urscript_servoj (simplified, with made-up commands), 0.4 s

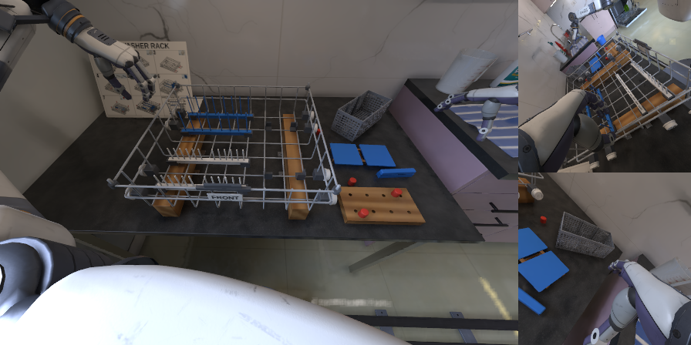R joints 85 42 -59 40 86 -73 -34, 729 -431 171, 0 0 -100, 89 45 0, 96, tips 15 -26 115, 21 120 116, 4 120 116, -13 121 113, -29 117 92. L joints 94 77 -67 80 122 -102 -61, 463 455 267, 0 0 -100, -25 97 0, 35, tips 15 -22 124, 24 -72 125, 6 -72 125, -10 -40 66, -22 -39 60. Torso joints 564. Base. Camera 122 21 509, 59 17 -79, 28 -96 0
right: servoj([1.4902, 0.7306, -1.0294, 0.6925, 1.4980, -1.2823, -0.5847])
right: rq_move(0)
right: set_thumb([0.015, -0.026, 0.115])
right: set_index([0.021, 0.120, 0.116])
right: set_middle([0.004, 0.120, 0.116])
right: set_ring([-0.013, 0.121, 0.113])
right: set_little([-0.029, 0.117, 0.092])
left: servoj([1.6400, 1.3429, -1.1676, 1.3946, 2.1318, -1.7722, -1.0611])
left: rq_move(161)
left: set_thumb([0.015, -0.022, 0.124])
left: set_index([0.024, -0.072, 0.125])
left: set_middle([0.006, -0.072, 0.125])
left: set_ring([-0.010, -0.040, 0.066])
left: set_little([-0.022, -0.039, 0.060])
set_torso([0.564])
set_base([0.000, 0.000, 0.0000])

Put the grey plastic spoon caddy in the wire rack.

right: servoj([1.4896, 0.7317, -1.0288, 0.6914, 1.4987, -1.2820, -0.5897])
right: set_little([-0.028, 0.117, 0.092])
left: servoj([1.6413, 1.3428, -1.1669, 1.3990, 2.1316, -1.7717, -1.0567])
left: rq_move(160)
set_base([0.002, -0.003, 0.0090])
